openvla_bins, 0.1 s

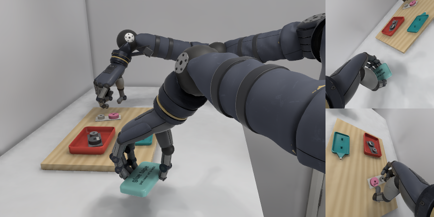R -159 -5 969, 3 94 34, -60 29 -75, 24, tips 16 20 106, 16 74 107, 6 44 74, -10 40 66, -21 40 59. L -28 113 556, 4 94 33, 91 11 -40, 44, tips 15 -18 124, 21 -77 125, 4 -77 125, -13 -77 122, -28 -72 109. Base. Camera 372, -3 -94 -34

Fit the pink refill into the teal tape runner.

128 135 130 128 128 128 66 128 128 128 128 128 128 128 128 128 128 128 128 128 128 128 128 128 128 128 128 128 78 128 128 128 128 128 128 128 128 128 128 128 128 128 128 128 128 128 128
